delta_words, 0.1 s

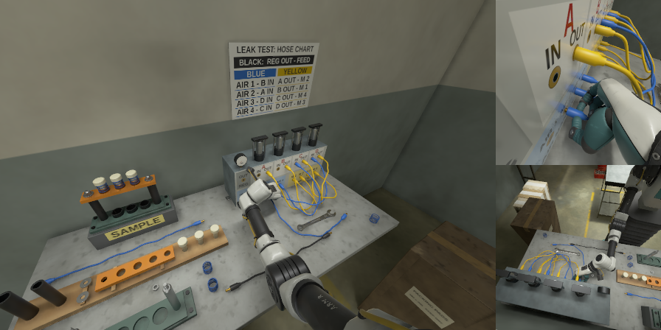R 91 619 656, -20 88 44, 86 -5 50, 2, tips 18 34 107, 18 57 110, 7 45 63, -10 43 55, -22 42 51. Base. Head -22 33. Camera 1500, 0 56 83, 100 0 0

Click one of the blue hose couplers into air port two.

R left 11 up 3 away 11 tipaway 0 close 2t503524482i508469475m500500500r500500500l501499500
